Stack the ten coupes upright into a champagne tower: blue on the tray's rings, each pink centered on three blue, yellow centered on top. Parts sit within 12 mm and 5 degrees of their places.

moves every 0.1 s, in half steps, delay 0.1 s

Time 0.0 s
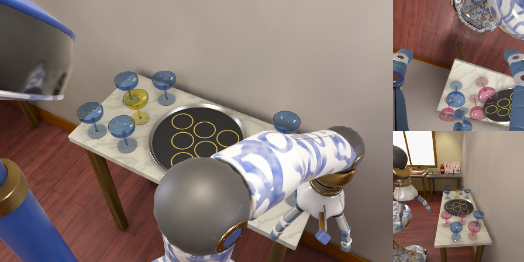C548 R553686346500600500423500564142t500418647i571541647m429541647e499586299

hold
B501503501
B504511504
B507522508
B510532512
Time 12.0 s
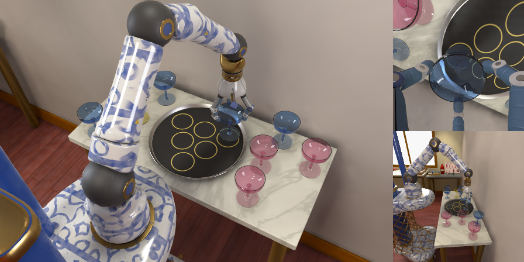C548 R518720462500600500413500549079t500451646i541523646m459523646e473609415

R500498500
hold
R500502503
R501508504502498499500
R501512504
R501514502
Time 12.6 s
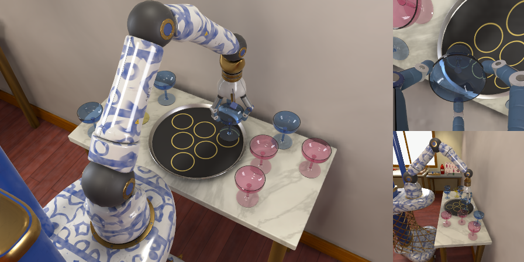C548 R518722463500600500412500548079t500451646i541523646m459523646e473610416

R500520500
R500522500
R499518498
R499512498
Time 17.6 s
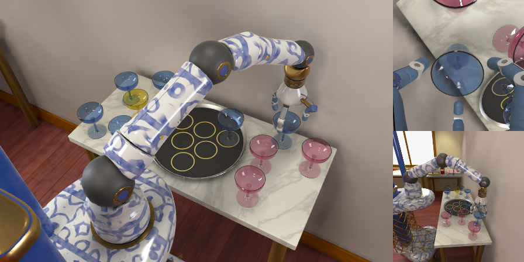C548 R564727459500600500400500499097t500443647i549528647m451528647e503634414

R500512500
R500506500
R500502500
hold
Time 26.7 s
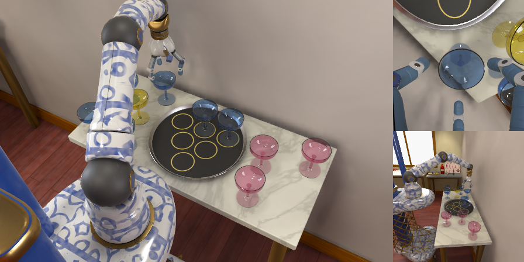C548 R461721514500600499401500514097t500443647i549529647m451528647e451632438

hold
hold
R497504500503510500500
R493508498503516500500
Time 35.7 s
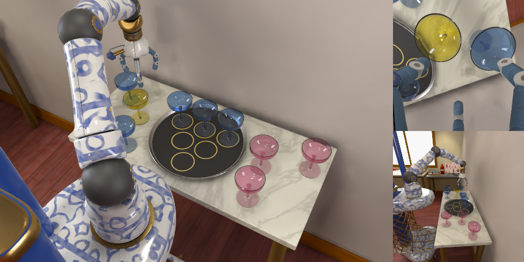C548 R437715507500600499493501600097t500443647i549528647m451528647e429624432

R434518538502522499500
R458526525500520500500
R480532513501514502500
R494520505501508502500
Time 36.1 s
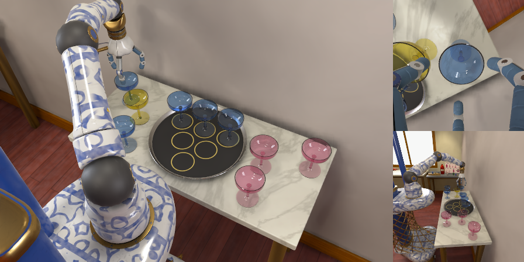C548 R426720513500600499508501600097t500443647i549528647m451528647e425634436

R498506501
hold
hold
hold
R499504498503500500500
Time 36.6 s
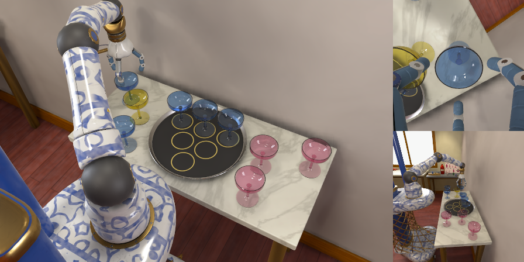C548 R426721513500600499509501600097t500443647i549528647m451528647e425634436

R496510498
R496514498500498500500
R499518498
R500522500
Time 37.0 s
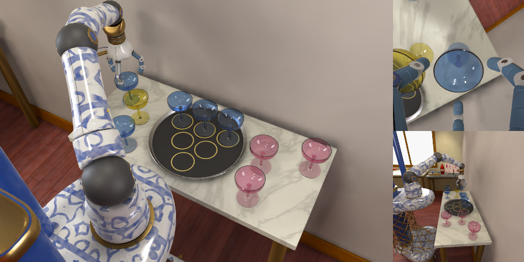C548 R426724513500600500509500600097t500443647i549528647m451528647e424635436

R500524500
R500518500
R502512499
R502506499
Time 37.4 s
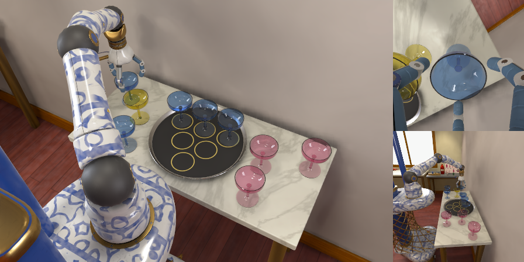C548 R425729513500600500509500600097t500443647i549528647m451528647e424636437

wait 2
Rt500503500i498499500m502499500
Rt500506500i496498500m504498500
Rt500505500i496498500m504498500
Ri496498500m504498500
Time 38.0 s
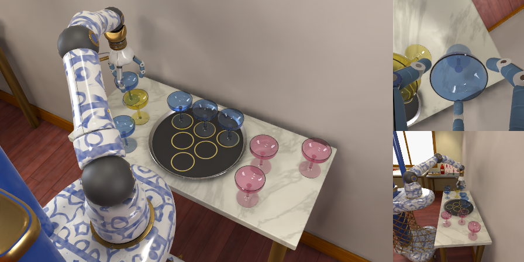C548 R426729513500600500509500600090t500448647i546527647m454527647e424637437

Rt500502500i496498500m504498500
Rt500504500i496498500m504498500
Rt500504500i496498500m504498500
Rt500505500i496498500m504498500
Rt500501500i499499500m501499500
Rt500505499i494496499m506496499
Rt500509499i488493498m512493498
Rt500512498i484491497m515491497
hold
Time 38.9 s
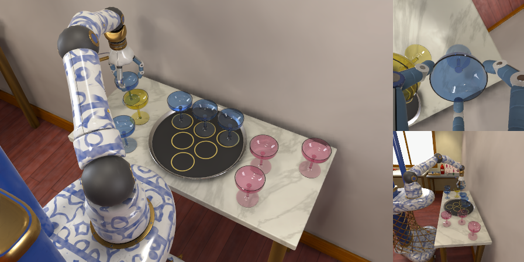C548 R426729513500600500509500600079t500452646i541524646m459524646e424637437

Ri486491498
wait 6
R500476500
R502450499
R504426495
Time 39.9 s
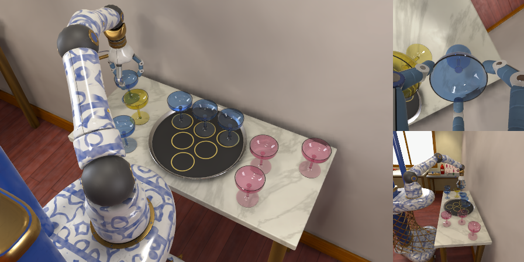C548 R426724513500600500509500600079t500452646i541524646m459524646e424634436

R505410494
R510400490500502500500
R516400485500504500500e505458474
R524410479500506500500
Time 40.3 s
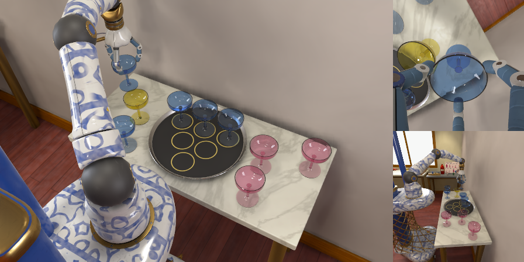C548 R428706511500600501509499600079t500452646i541524646m459524646e426627432

R529426472500506500500
R545452460498508501500
R560474446498510501500
R571488438499510498500
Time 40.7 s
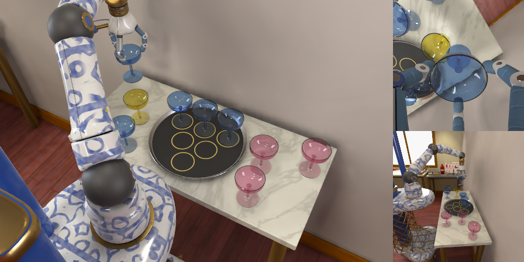C548 R438692502499600501516499599079t500452646i541524646m459524646e429613422

R574494433499508498500
R578496430497508500500
R578496430497510500500
R579498432499510498500e522466460
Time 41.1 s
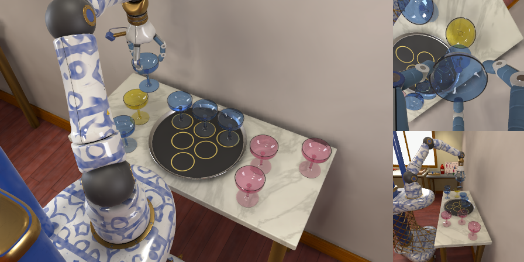C548 R453691489500600501522499598079t500452646i541524646m459524646e434605415

R578498430500510500500e519470463
R576498431500510500500
R578498430499510498500
R579498432497508500500
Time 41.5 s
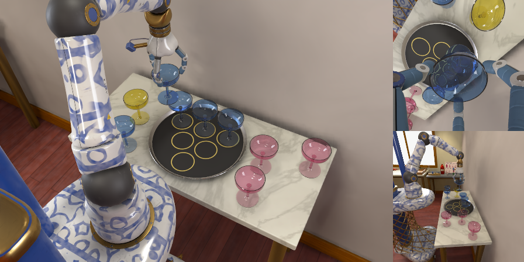C548 R472691472500600501530499595079t500452646i541524646m459524646e441597403

R576498431497508500500
R576500431499510498500
R574502433499510498500
R563514444499508498500
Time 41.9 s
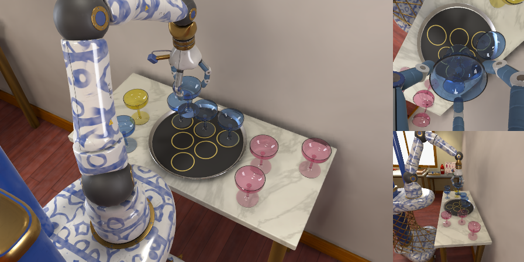C548 R489691457500600501536499593079t500452646i541524646m459524646e447593397

R548532458497508500500
R534558472498510501500
R521582481500510500500
R513592487499510498500e506528554
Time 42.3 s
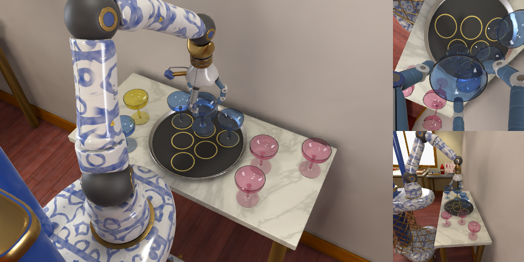C548 R497704450499600500543500590079t500452646i541524646m459524646e451596402

R507586492499508498500e506532554
R505568496
R503544498502502499500
R499522498
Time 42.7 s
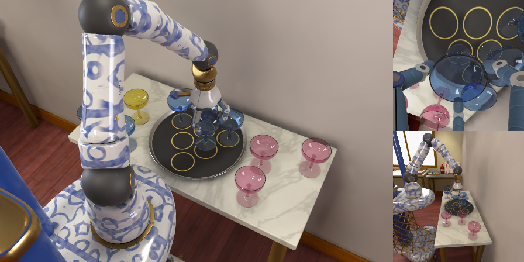C548 R499719449500600500547500589079t500452646i541524646m459524646e453601411

hold
hold
hold
R501510504500502500500
R502522506
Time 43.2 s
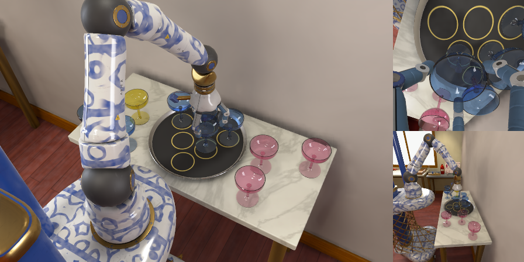C548 R498720449500600500547500588079t500452646i541524646m459524646e453602412

R501528504
R500526500
R500518497
R500512500
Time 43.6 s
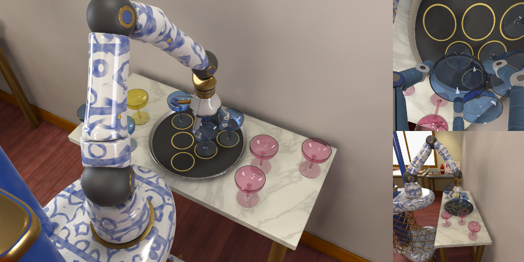C548 R499726450500600500548500588079t500452646i541524646m459524646e455605415

R500506500
R500504500
hold
hold
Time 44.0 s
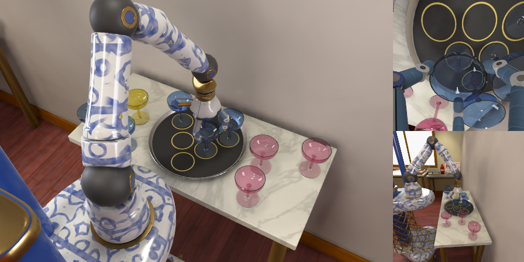C548 R499728450500600500547500588080t500452646i542524646m459524646e455605416

Rt500508499i489493499m511494499
Rt500503500i496498500m504498500
Rt500499500i501500500m499500500
Rt500499500i501501500m499501500
Rt500498500i501501500m499501500
Rt500498500i502501500m498501500
Rt500495500i504502500m496503500
Rt500496500m496502500
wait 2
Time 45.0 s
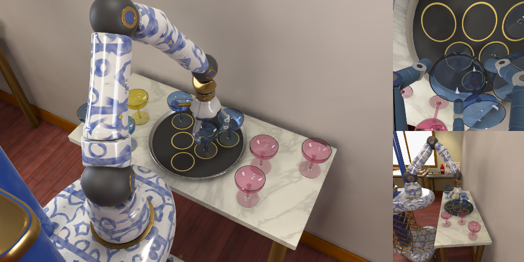C548 R499728450500600500547500588091t500446647i546527647m454527647e455605416

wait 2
R500478500
R497454500
R489442499
R477444503
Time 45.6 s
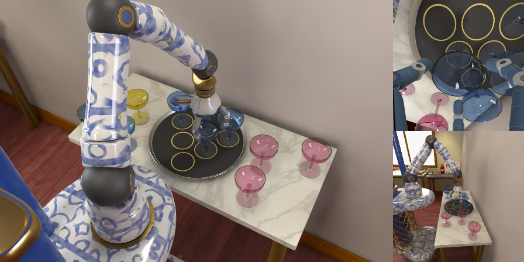C548 R498721450500600500547499588092t500446647i547527646m453527646e452601411

R449460506500496500500
R423480509500490500500
R407494511498486501500e457488477
R399498512498484501500e457490480
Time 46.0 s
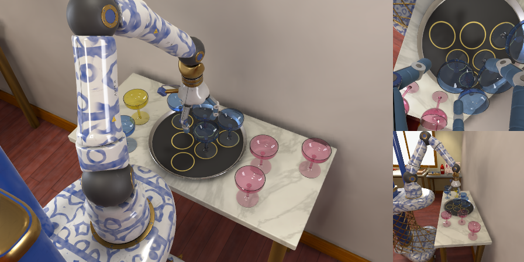C548 R485714451500600501543499590092t500446647i547527646m453527646e445597404

R395500511500482500500e461490479
R395500511500482500500e464492480
R396502512498482501500e468498484
R396502512500482503500e467500487
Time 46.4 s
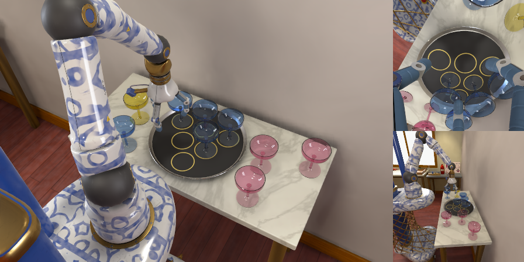C548 R462714453501600500530500595092t500446647i547527646m453527646e436595400

R396502512501482502500
R397504511501482502500
R407510511498482501500
R423518509498482501500
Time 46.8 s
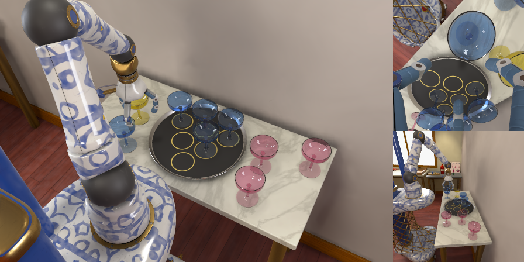C548 R439715456501600500517500599092t500446647i547527646m453527646e428596398

R451528505501486502500
R477530503501490502500
R493520500
hold
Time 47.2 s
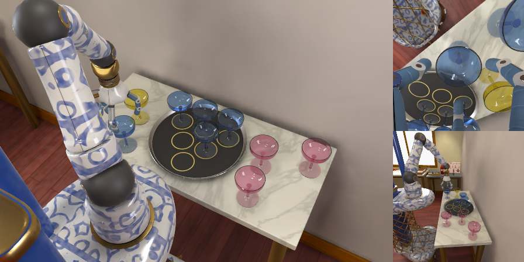C548 R429721457501600500508500600092t500446647i547527646m453527646e425599402

hold
hold
R503512500500498500500t500498500i502501500m498502500
R502526499501498502500t500497500m497502500
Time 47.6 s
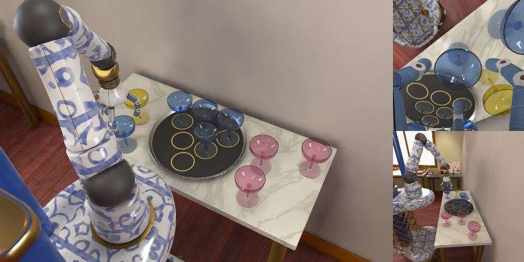C548 R429722457500600500507500600092t500446647i547527646m453527646e425599402

R502530499i502501500
R502526499
R502518499
R500512500
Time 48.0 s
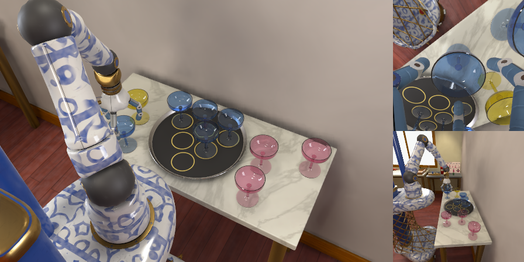C548 R430728457500600500507500600097t500443647i549528647m451529646e425602406

hold
hold
hold
Rt500506500i495497500m505497500
hold
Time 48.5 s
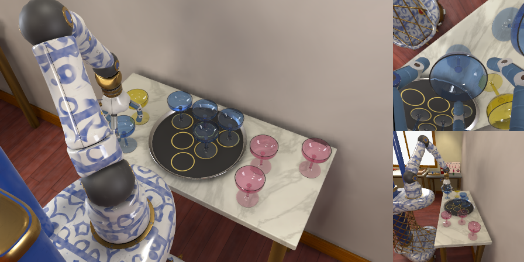C548 R430729456499600500507500600097t500443647i549528647m451529646e425602407

hold
Rt500503500i496497500m504497500
Rt500504500i496497500m504497500
Rt500504500i496498500m504497500
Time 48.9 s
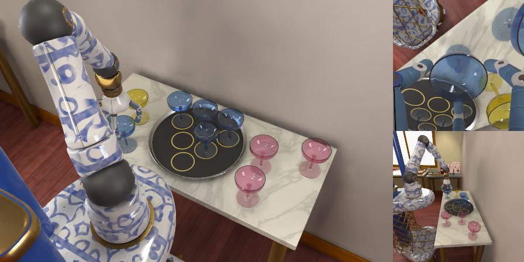C548 R430729457499600500507500600084t500450647i543525647m456525646e425602407

Rt500499500i500501500m505498500
Rt500502500i498499500m502499500
Rt500507499i492495499m507496499
Rt500512499i486491498m512493498
Rt500512498i484490497m515492497
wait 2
R504482499500504500500m514492498
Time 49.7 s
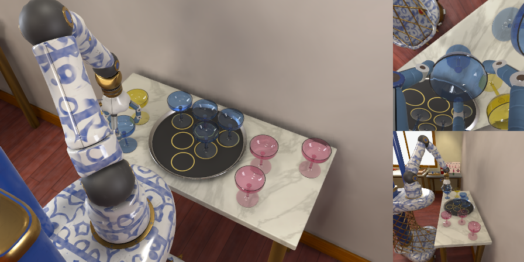C548 R430729456499600500507500600079t500452646i542524646m459523646e425602407

R511464501500508500500
R527456502500512500500
R548456503499516498500
R570466506500518500500
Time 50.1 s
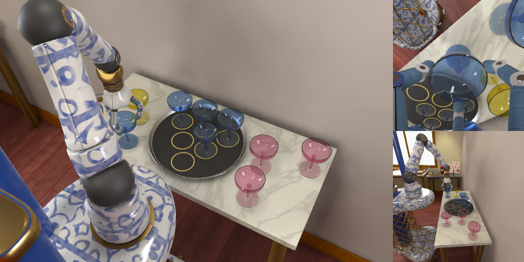C548 R434721457500600500514500599079t500452646i542524646m460523646e428598402

R586480507500518500500
R593486506499516498500e525502513
R592488508499516498500e522506516
R592490508500518500500e527506519
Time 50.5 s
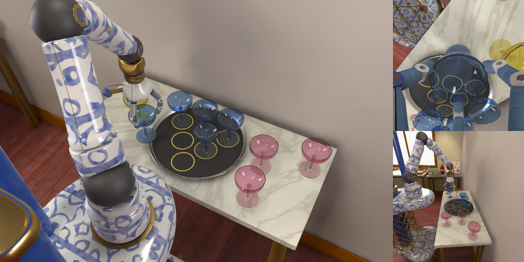C548 R450717458500600500525500597079t500452646i542524646m460523646e433598403

R592492508500518500500
R583502507500516497500
R572512505500516497500
R551518504500514500500
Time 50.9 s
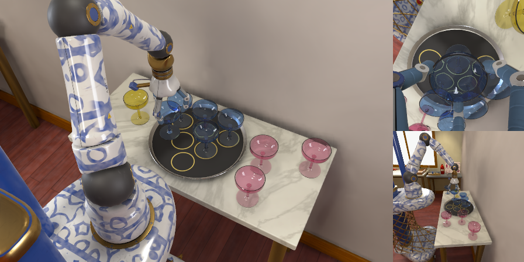C548 R472717460500600500539500592079t500452646i542524646m460523646e441600410

R530522502500510500500
R513514500500506497500
R503504500
hold
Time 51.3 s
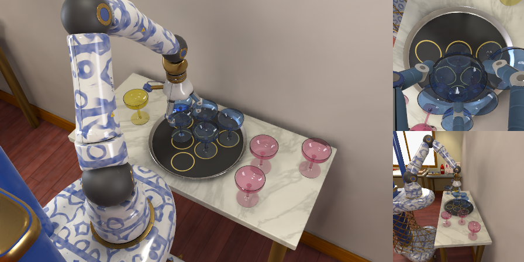C548 R478720461500600500545500589079t500452646i542524646m460523646e442603413

hold
R496510498501500502500
R496522498
R497528500
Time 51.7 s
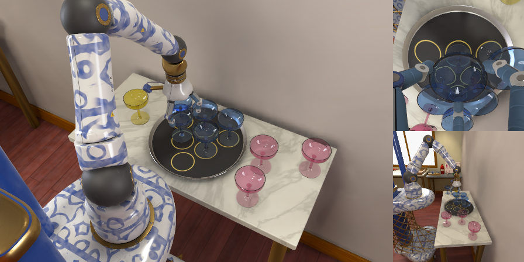C548 R477722461500600500545500589079t500452646i542524646m460523646e443603414

R500526500
R499518498
R500512500
R500506500
